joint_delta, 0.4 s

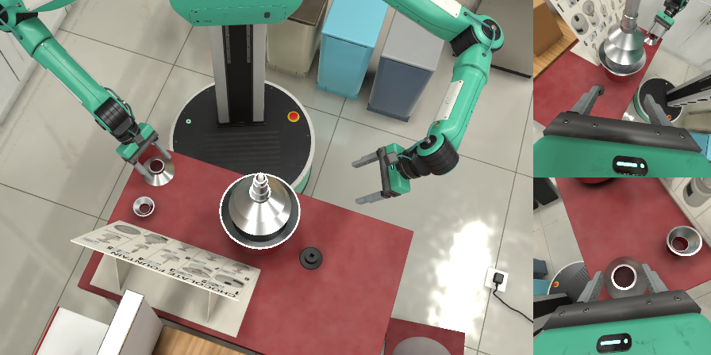R joints -15 58 -32 121 -138 35 -10, 361 -247 36, 38 48 -79, 78 -62 0, 72. L joints 42 59 -41 101 -71 77 -63, 552 272 298, -2 -72 -70, -100 2 0, 85. Torso joints 787. Camera 1126 -9 1683, -40 4 -92, 6 100 2

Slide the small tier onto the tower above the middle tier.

R501499500500500502500460
